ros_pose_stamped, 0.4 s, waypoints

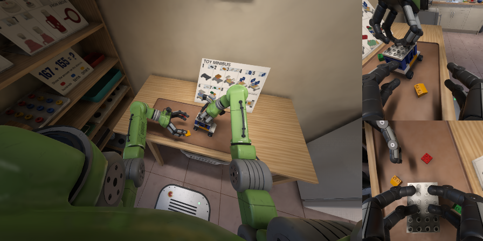R 548 13 119, 9 47 -88, 98 -20 0, 18, tips 19 -18 131, 18 16 131, -18 16 130, -18 -16 131. L 460 97 115, 13 -90 -41, -99 -14 0, 87, tips 18 52 147, 18 -52 147, -18 -52 147, -18 52 147. Base. Head 15 56. Camera 102 19 697, 54 15 -83, 26 -96 0
right_pose: {position: {x: 0.5484, y: 0.0127, z: 0.1191}, orientation: {x: -0.752, y: -0.611, z: -0.191, w: 0.157}}
right_gripper: {position: 0.0179}
right_thumb: {thumb_x: 0.0185, thumb_y: -0.0178, thumb_z: 0.1307}
right_index: {index_x: 0.0184, index_y: 0.0161, index_z: 0.1306}
right_middle: {middle_x: -0.0184, middle_y: 0.0162, middle_z: 0.1305}
right_ring: {ring_x: -0.0184, ring_y: -0.0160, ring_z: 0.1306}
left_pose: {position: {x: 0.4603, y: 0.0972, z: 0.1147}, orientation: {x: 0.634, y: -0.549, z: 0.412, w: 0.356}}
left_gripper: {position: 0.0874}
left_thumb: {thumb_x: 0.0184, thumb_y: 0.0518, thumb_z: 0.1467}
left_index: {index_x: 0.0184, index_y: -0.0516, index_z: 0.1468}
left_middle: {middle_x: -0.0184, middle_y: -0.0516, middle_z: 0.1465}
left_ring: {ring_x: -0.0184, ring_y: 0.0519, ring_z: 0.1468}
base: {forward: 0.0000, left: 0.0000, turn_left: 0.000}
head: {pan: 0.266, tilt: 0.970}

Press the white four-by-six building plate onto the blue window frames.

right_pose: {position: {x: 0.5482, y: 0.0143, z: 0.1184}, orientation: {x: -0.752, y: -0.611, z: -0.191, w: 0.157}}
right_gripper: {position: 0.0158}
right_thumb: {thumb_x: 0.0185, thumb_y: -0.0157, thumb_z: 0.1304}
right_index: {index_x: 0.0184, index_y: 0.0162, index_z: 0.1302}
right_middle: {middle_x: -0.0184, middle_y: 0.0162, middle_z: 0.1302}
right_ring: {ring_x: -0.0184, ring_y: -0.0161, ring_z: 0.1303}
left_pose: {position: {x: 0.4603, y: 0.0972, z: 0.1148}, orientation: {x: 0.634, y: -0.549, z: 0.412, w: 0.356}}
left_thumb: {thumb_x: 0.0184, thumb_y: 0.0522, thumb_z: 0.1467}
left_index: {index_x: 0.0184, index_y: -0.0519, index_z: 0.1468}
left_middle: {middle_x: -0.0184, middle_y: -0.0520, middle_z: 0.1465}
left_ring: {ring_x: -0.0184, ring_y: 0.0519, ring_z: 0.1467}
base: {forward: 0.0001, left: 0.0000, turn_left: 0.000}
